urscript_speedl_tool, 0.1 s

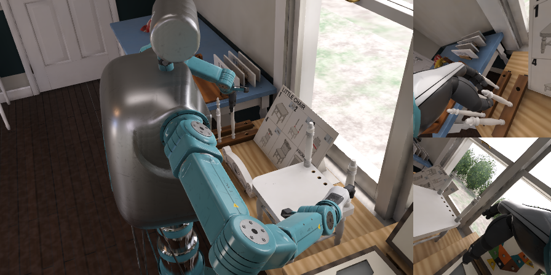R 295 854 795, 27 91 33, 57 -42 70, 96, tips 15 -12 123, 21 106 124, 4 106 125. L 45 1012 1608, 0 100 0, -10 0 -100, 33, tips 15 -22 125, 24 -71 125, 6 -71 125. Base. Camera 1216, -4 59 81, 100 7 0

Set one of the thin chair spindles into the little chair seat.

speedl(in_tool([0.000, 0.000, 0.000, 0.00, 0.00, 0.00]), a=5) # right
rq_move(0) # right
set_thumb([0.000, 0.000, 0.000]) # right
set_index([0.000, 0.000, 0.000]) # right
set_middle([0.000, 0.000, 0.000]) # right
speedl(in_tool([0.001, 0.001, 0.003, 0.00, 0.00, 0.00]), a=5) # left
rq_move(167) # left
set_thumb([0.000, 0.000, 0.000]) # left
set_index([0.000, 0.000, 0.000]) # left
set_middle([0.000, 0.000, 0.000]) # left
set_base([0.000, 0.000, 0.00])
